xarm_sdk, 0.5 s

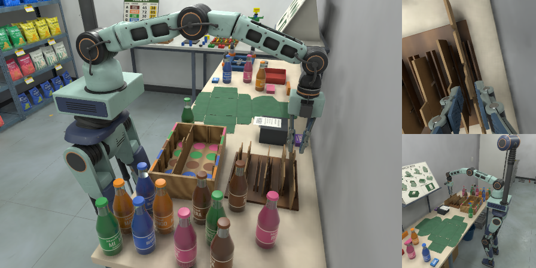R 720 -31 146, 0 0 -100, 100 0 0, 22. Base. Camera 617 -853 655, -22 83 -52, 97 26 0
arm.set_servo_cartesian([719.5, -30.6, 146.4, -179.8, 0.2, 90.0])
arm.set_gripper_position(136)
base.move(0.0, 0.0, 0.0)

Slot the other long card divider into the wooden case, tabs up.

arm.set_servo_cartesian([719.5, -30.9, 120.8, -179.9, 0.2, 90.0])
arm.set_gripper_position(4)
base.move(0.1, 0.0, 0.0)
